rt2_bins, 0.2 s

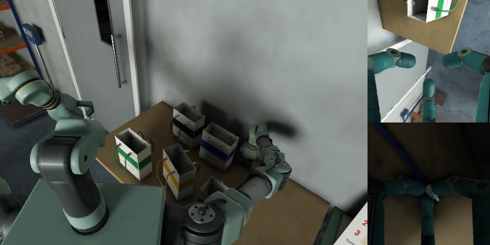R 585 -491 860, 12 2 -99, -14 -99 -3, 12, tips 0 -14 131, 12 7 132, -12 5 131. L 438 198 1217, 45 -24 -86, -89 -6 -44, 40, tips 0 28 133, 24 -14 133, -24 -14 132. Base. Camera -170 -163 1801, 73 0 -68, 5 -100 6

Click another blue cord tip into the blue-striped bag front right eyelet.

0 128 128 129 128 128 128 255 128 128 128 128 127 128 128 129 128 128 128 128 128 128 128 184 128 128 128 128 128 128 128 128 128 128 128 128
